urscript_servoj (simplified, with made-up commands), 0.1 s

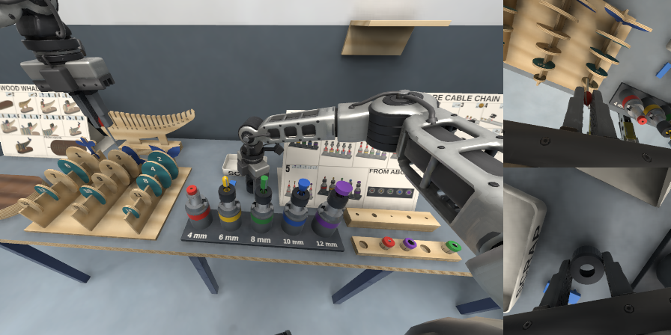R joints 90 22 -108 79 -86 72 -54, 505 -102 36, 0 0 -100, -94 -34 0, 39. L joints 111 33 -96 62 -77 103 -155, 547 244 287, 0 0 -100, -8 -100 0, 10. Torso joints 431. Base. Camera 122 -18 462, 73 -16 -66, -21 -98 0
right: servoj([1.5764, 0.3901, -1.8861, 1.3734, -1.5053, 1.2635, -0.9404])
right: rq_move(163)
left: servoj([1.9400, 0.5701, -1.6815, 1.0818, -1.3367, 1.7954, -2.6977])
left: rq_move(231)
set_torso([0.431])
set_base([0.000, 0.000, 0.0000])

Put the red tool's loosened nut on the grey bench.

right: servoj([1.5467, 0.3827, -1.8964, 1.3580, -1.5256, 1.2351, -0.9437])
right: rq_move(255)
left: servoj([1.9403, 0.5709, -1.6814, 1.0833, -1.3364, 1.7954, -2.6971])
left: rq_move(255)
set_base([0.000, 0.000, -0.0001])
